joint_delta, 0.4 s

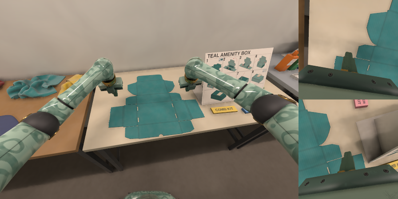R joints 75 26 -71 66 77 -96 62, 659 -233 860, 32 -16 -93, 7 -98 19, 0. L joints 62 22 -46 75 79 -115 78, 616 196 862, 21 2 -98, 11 -99 1, 0. Torso joints 301. Base. Head 0 49. Camera 159 0 1334, 66 0 -75, 0 -100 0

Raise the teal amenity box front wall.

R463491494463453571458500 L452506491495442572472500
